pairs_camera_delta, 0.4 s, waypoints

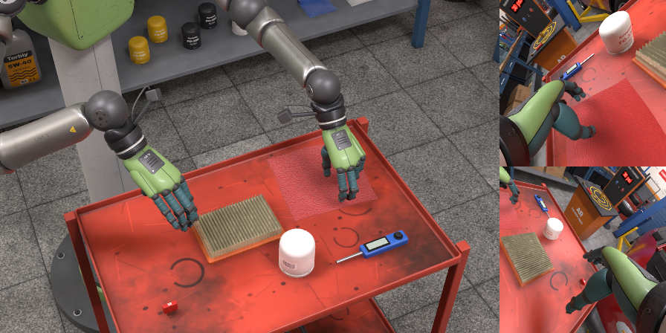R -154 71 1438, 2 69 72, 81 41 -42, 96, tips 15 -12 123, 21 106 124, 4 106 125, -13 107 122, -28 104 102. L 191 38 1672, 2 68 73, -42 -65 63, 64, tips 15 -7 124, 24 -86 125, 6 -86 125, -10 -40 66, -21 -39 59. Camera 1275, -2 -69 -72

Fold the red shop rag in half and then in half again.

R: position x=+0 y=+0 z=+0 rotation rx=+0.0 ry=+0.0 rz=+0.0 | L: position x=+20 y=+14 z=-11 rotation rx=+0.2 ry=+4.8 rz=+4.6 grip=+1 thumb thumb_x=+0 thumb_y=+0 thumb_z=+0 index index_x=+0 index_y=-1 index_z=+0 middle middle_x=+0 middle_y=+0 middle_z=+0 ring ring_x=+0 ring_y=+0 ring_z=+0 little little_x=+0 little_y=+0 little_z=+0
